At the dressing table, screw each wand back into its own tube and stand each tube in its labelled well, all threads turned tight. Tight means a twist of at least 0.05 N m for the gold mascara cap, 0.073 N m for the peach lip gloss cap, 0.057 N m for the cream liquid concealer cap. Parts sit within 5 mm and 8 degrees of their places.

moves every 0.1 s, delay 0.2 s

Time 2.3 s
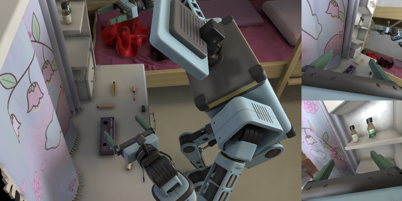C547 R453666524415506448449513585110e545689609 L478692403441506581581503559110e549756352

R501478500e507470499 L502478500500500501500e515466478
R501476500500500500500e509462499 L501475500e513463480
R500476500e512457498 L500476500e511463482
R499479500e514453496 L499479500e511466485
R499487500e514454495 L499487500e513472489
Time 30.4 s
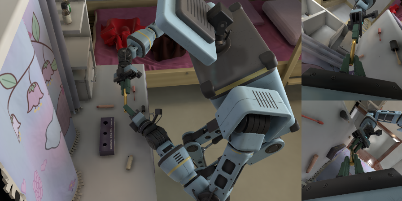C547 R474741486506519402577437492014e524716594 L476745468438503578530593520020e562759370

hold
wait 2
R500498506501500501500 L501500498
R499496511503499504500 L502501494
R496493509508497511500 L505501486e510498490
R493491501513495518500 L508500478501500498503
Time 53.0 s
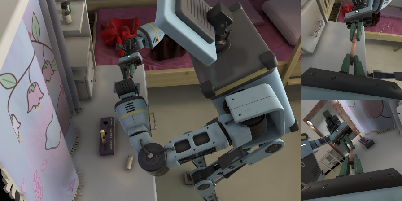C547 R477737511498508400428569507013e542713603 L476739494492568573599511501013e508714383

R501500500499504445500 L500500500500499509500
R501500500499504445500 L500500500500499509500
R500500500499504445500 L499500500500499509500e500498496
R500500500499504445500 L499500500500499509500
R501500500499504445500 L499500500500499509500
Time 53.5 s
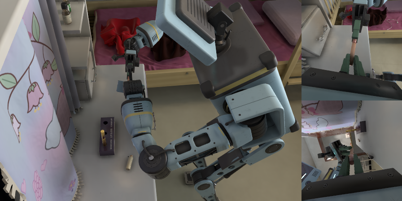C547 R477737510498508400514599507013e540709604 L476739494481566573597526502013e508714381

R501500499499504445500e495493500 L499500499500499509500
R501500499498503445500 L499499499500499509500
R500500500498503445500 L499500500500499509500
R500500500499503445500 L499500500500499509500
R501500500499504445500 L499500500501499509500
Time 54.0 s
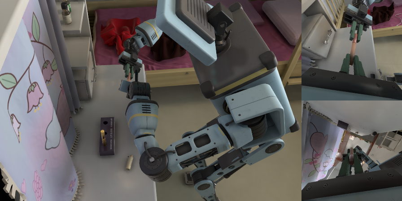C547 R477737510498507400596528500013e538706604 L476739494468561573590544503013e509716380

R501500500499504445500 L499500500501499509500
R501501500499503445500 L499499500500499509500
R501501500498503445500 L499499499500499509500
R501501500499503449500 L499499500500499508500
R501501500499503456500 L499499500501499507500
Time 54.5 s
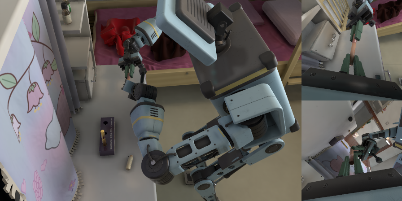C547 R477737510498507400580440494013e537704604 L476739494459556572582557503013e511720379

R501500500499502465500 L499499500501499506500
R500500500499501473504 L499499499500499505500
R500500500500501484500
R500501500500501493500 L499500500500500502500
hold
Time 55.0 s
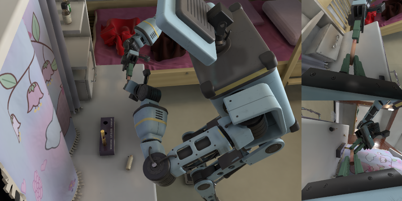C547 R477737510498507400533406493014e536703604 L476739493454552572577564504013e512722379

hold
hold
R500500500
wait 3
R500500500500500500490 L500500500501499500521
hold
L500500500500500500500
hold
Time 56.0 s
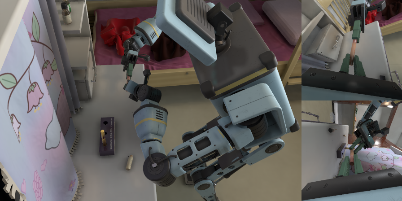C547 R477737510498507400531405493013e536703604 L476739493453551572576564505028e513723379

hold
hold
R500499507501500501500 L502499495e500496494
R499498512504499504500 L503498488
R496496507511497512500 L505495477500501498500
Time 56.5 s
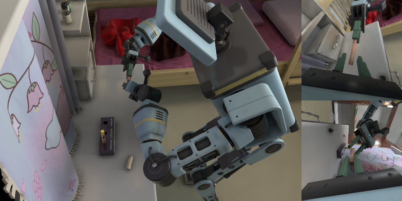C547 R477737511498508400531405492013e537702605 L476739493453551572576564504034e513722378

R493493496518494519500 L507494467501501494503
R490491481522490524500e483492495 L507494456501503487500
R487490469524487526500 L506496448501505482505
R485490463523485525500 L504496447502505481500
R486491463521483523500 L503496450503504481503e526487461
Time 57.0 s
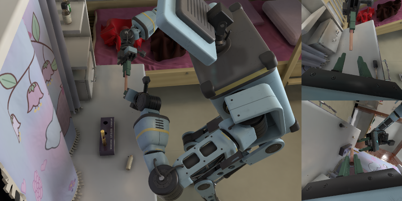C547 R472733503504543410569434471013e530698603 L480735470467557575588547502040e519713358

R486491461520481522500 L502497448502504481500e529498467
R485492457520479522500 L502499445502505481503
R484492454520477521500 L501499443503506483500
R483492454519475519500 L500499442502506484503
R484493454519474517500 L500502442501506486500
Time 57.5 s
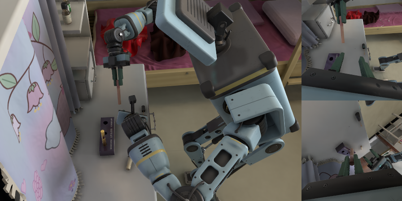C547 R465728482510573433595473485013e503695582 L481734443490559580598519498046e534709340

R484494453518473516500 L499504442501506489503
R484496452518473515500e468475425 L498508443501506492500
R484499451518472513500e477475421 L498512445500506495500
R486503457516474510500 L499517455499506497500
R489507465514478507500 L499520469499504499500
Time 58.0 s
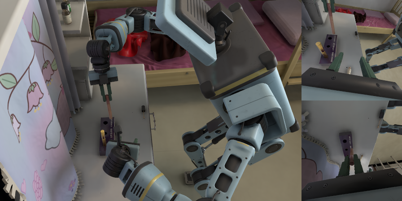C547 R456726454511595472593500536013e484683543 L481738409511558581599501486052e544708333

R492510477510484505500 L499519484499503500500
R495512487505490503500 L500515494499502500503
R498510496502495501500 L500509500
R499506499 L500505501499500500500
R500503500500500500500
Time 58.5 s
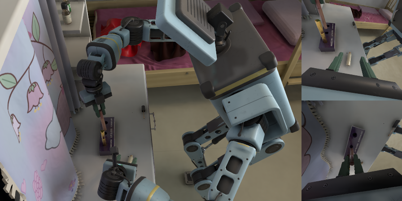C547 R453730445509599487583500555013e483681520 L481745402514558580598500482055e545710333

hold
hold
hold
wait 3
R500506499501500500500 L500503501500500500497
R500512499 L500507501500499500488
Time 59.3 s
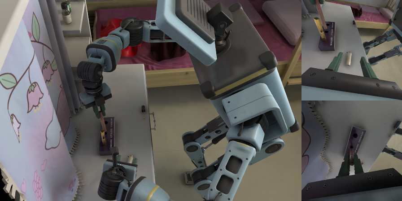C547 R453731445509599487583500555013e483682520 L481746403514559579598500482055e545710333

R500513499 L500513502
R500510500 L500518504500499500491
R500506501 L500523506500499500500e500506503
R499504501 L501526507500499500500
R499505501501500501500 L501523506500499500500
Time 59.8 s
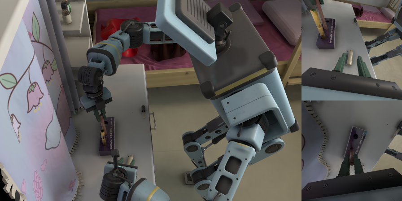C547 R453736445509599487583500555013e483684520 L481755405513559580599500484034e545713334

R500506500503500501500 L501518505
R501504498503500502500 L500512504
R502501497504500502500 L500507503
R502500497504500503500
R502500497503500503500 L500501500
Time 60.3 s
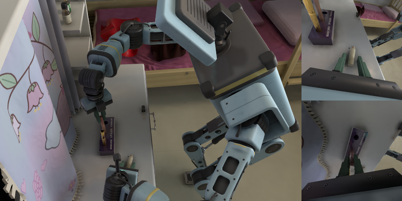C547 R453738444506599492583499555013e483684518 L481763407512559580599500485034e545717336

R502500497503500502500 L500501500
R502501497504500502500
R502503497504500502500
R502504497504500502500
R502506498503500502500
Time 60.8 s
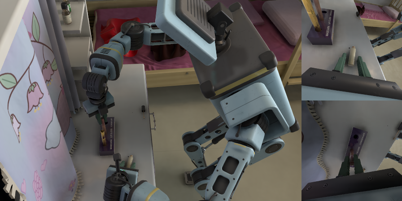C547 R454739442502600499583499555013e484682514 L481763407512559580599500485034e545717336

R501508498502500501500
R501510499
R500509499
hold
hold
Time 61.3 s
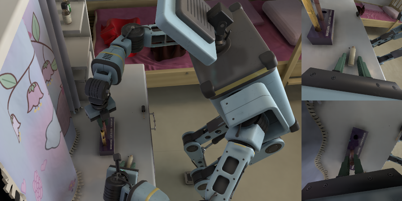C547 R454743442499600503583499555013e484684511 L481763407512559580599500485034e545717336

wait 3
L500500499
hold
hold
L499500500
hold
R501503499500500500520 L500500500500500500495
L500501500
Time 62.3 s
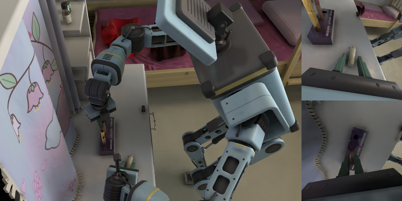C547 R454743442500600503583499555013e484684511 L481763407512559580599500485034e545717336

R500501500 L500502500
L500502500
hold
L500500500
L500500500500500500471
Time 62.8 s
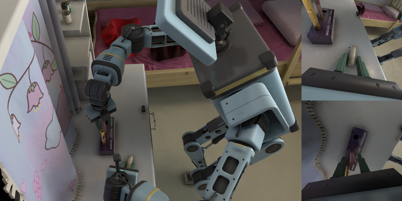C547 R455743442500600503583499555033e484684511 L481764407512559580599500485029e545717336

hold
hold
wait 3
R500494500 L500499500
R500487500499499500500 L500498500
R502478501496495498500 L500494500
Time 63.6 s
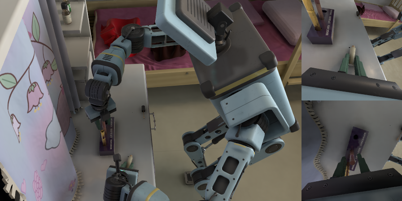C547 R455742442500600503583499555033e484684511 L481763407512559580599500485017e545717336

R505472504492489496503 L500490501
R510476509485480494500 L500486505501499500500
R515485514478472493500 L500484509502498500500
R519492519475469495500 L499486510501498500500
R520495521474469498504 L499490509501498500500
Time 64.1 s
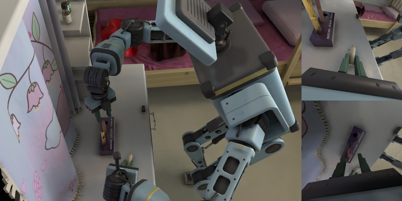C547 R459731445509598482564508576036e482683526 L481758409511558581599500486017e545715335

R521497522473469503500 L499494506
R522499523472469507503 L500497503
R523501525473470512500
R523502527473471516500
R523503528474472520500
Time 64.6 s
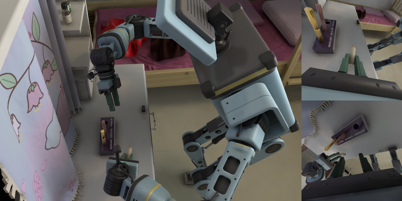C547 R470729458522581446510553584043e489699557 L481754412510557581599500488017e545715335

R523505528476474524504 L500500500
R523507528478475529500
R523508529479476532503
R522510529482477535500
R522511528485478537500
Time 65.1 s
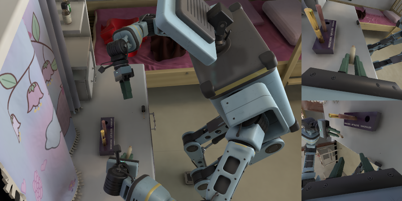C547 R482732474519563425444570544050e508711583 L481754412510557581599500488017e545715335

R521514526488478539500e540496532
R519517523490479539503e537492527
R515518517493483533500
R511517511496487526500 L499500500500499500500
R507514505498492517500
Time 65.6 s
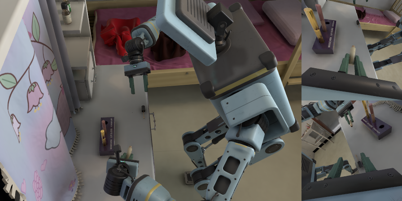C547 R493740488508555417402519503053e528709599 L481754412509557581599500488017e545715335

R503512502499495510500
R501508500500497505500
R500503499
R500501499
hold
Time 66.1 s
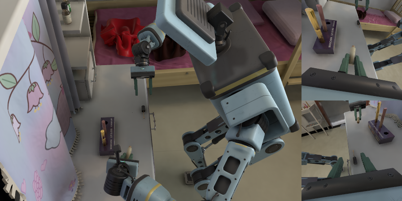C547 R494746489505555417400500494053e532710600 L480754412509557581599500489017e545715335

hold
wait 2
R500503499500500500497
R500507498499500500489
R499512495
R499518493500499500491
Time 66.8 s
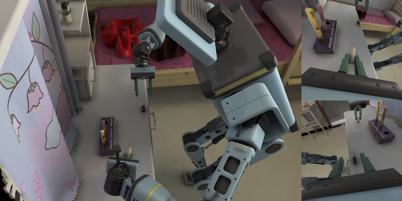C547 R494747488505555416400500494042e532711600 L480754412509557581599500489017e545715335

R499523491
R499525491500499500500
R500522492
R500518494
R500512496
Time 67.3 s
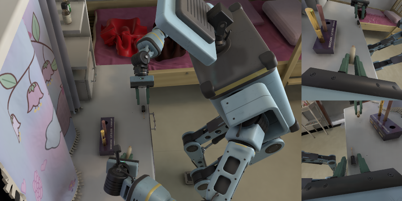C547 R494759484507554416400500492033e529719596 L480754412509557581599500489017e545715335

R500507497
R500504498
hold
hold
hold
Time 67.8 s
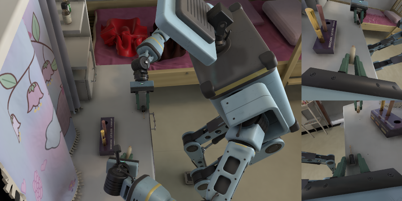C547 R494763482506554416400500492033e529721594 L480754412509557581599500489017e545715335

hold
hold
hold
R500501500500500500495
R500502500500500500466
R500502500
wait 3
